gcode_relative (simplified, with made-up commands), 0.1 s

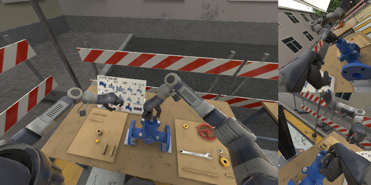R 426 -1 1002, -32 -11 -94, -33 94 0, 4, tips 18 33 106, 18 60 106, 6 44 65, -10 42 58, -22 41 53. L 478 202 997, 17 -42 -89, -33 83 -45, 13, tips 18 -27 107, 17 -67 107, 6 -43 74, -10 -40 66, -22 -39 59. Base. Camera 114 15 1515, 70 12 -70, 17 -99 0

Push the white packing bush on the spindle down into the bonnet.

T1 G91 G1 X-0.9 Y-0.2 Z2.9 A0.0 B0.0 C0.0 S3.1
T1 M100 (thumb) 0.0 -1.1 1.9
T1 M100 (middle) 0.0 0.0 2.4
T1 M100 (ring) 0.0 -1.3 1.6
T1 M100 (little) -0.1 -0.3 1.3
T2 G91 G1 X0.0 Y0.0 Z0.0 A0.0 B0.0 C0.0 S13.4
